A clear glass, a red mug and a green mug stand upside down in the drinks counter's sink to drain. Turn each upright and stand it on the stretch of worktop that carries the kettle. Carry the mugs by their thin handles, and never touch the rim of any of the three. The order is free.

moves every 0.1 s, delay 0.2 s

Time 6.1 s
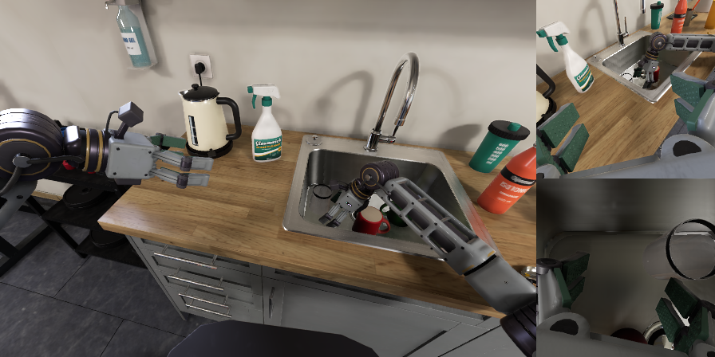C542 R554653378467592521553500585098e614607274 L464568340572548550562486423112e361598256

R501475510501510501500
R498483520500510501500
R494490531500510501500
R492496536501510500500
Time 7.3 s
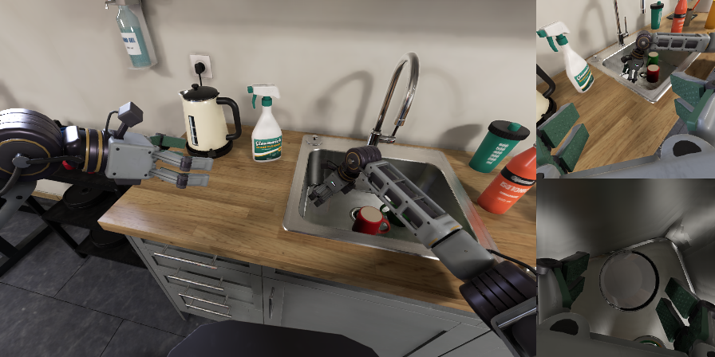C542 R550652399472591530575500567098e602604287 L464568340572548550562486423112e362599255

hold
R500499499
hold
hold
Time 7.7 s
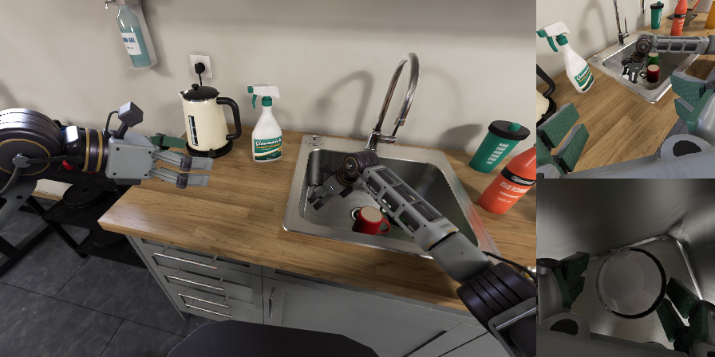C542 R550656399473591531575500567098e601605286 L464568340572548550562486423112e362599255

hold
hold
R500499500
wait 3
R501498498500500500464 L500499498500500500492
hold
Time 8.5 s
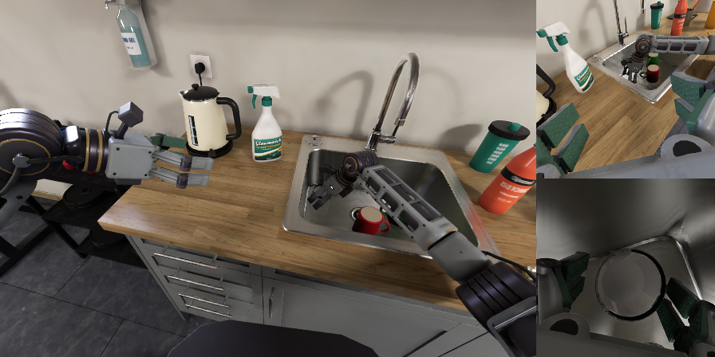C542 R550656399472591531575500567098e600605287 L464568340572548550562486423112e362598255

R500499499
L501498499
hold
hold
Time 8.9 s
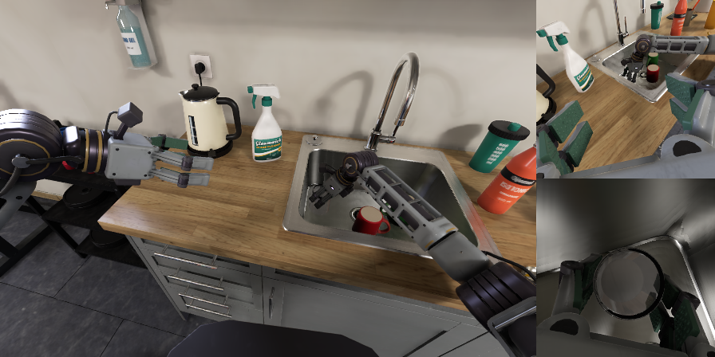C542 R550656399473591531575500567072e600604287 L463568340572548550562486423104e362599255

R501497499
R501495498e497502500 L501498499499501499500
R501488497502500501500 L502497499496502497500
R502480494504498503500 L503496499494503496500
